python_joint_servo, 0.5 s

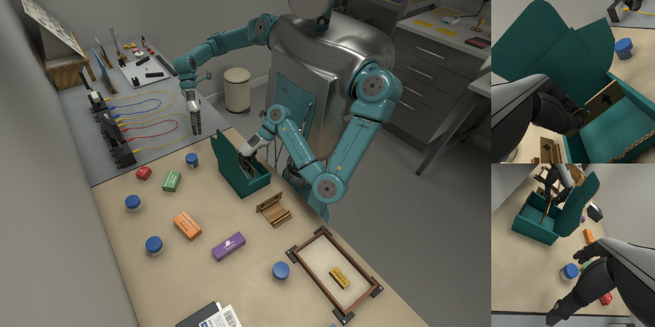R joints 28 63 -28 119 83 -66 -29, 400 -250 141, 0 0 -100, 42 91 0, 96, tips 15 -12 123, 21 106 124, 4 106 125. L joints 39 17 -76 130 -3 -110 76, 340 20 101, 5 -3 -100, -100 0 -5, 0, tips 15 -38 124, 19 -51 126, 4 -52 125. Torso joints 334. Base. Camera 710 560 835, -37 -55 -74, -83 56 0
right.servo_j([0.484, 1.100, -0.483, 2.077, 1.456, -1.149, -0.500])
right.gripper.move(0.096)
right.move_thumb(0.015, -0.012, 0.123)
right.move_index(0.021, 0.106, 0.124)
right.move_middle(0.004, 0.106, 0.125)
left.servo_j([0.676, 0.296, -1.323, 2.272, -0.051, -1.927, 1.334])
left.gripper.move(0.000)
left.move_thumb(0.015, -0.038, 0.124)
left.move_index(0.019, -0.051, 0.126)
left.move_middle(0.004, -0.052, 0.125)
torso.move(0.334)
base.move(0.000, 0.000, 0.000)

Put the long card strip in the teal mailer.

left.servo_j([0.626, 0.339, -1.389, 2.166, -0.115, -1.772, 1.389])
left.move_thumb(0.017, -0.054, 0.118)
left.move_index(0.019, -0.038, 0.121)
left.move_middle(0.005, -0.049, 0.124)
